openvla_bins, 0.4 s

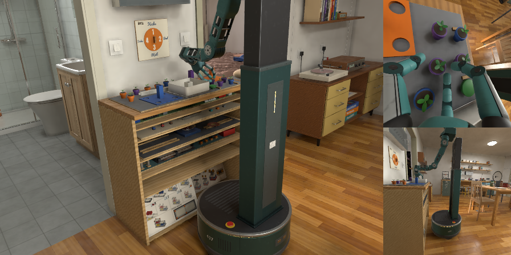R 125 -313 1967, 73 63 28, 10 30 -95, 46, tips 0 -58 153, 15 9 153, -15 9 153. Base. Camera 1307, -4 -93 -37

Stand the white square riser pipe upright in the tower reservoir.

119 100 115 127 125 131 79 128 128 128 128 128 128 128 128 128 128 128 128
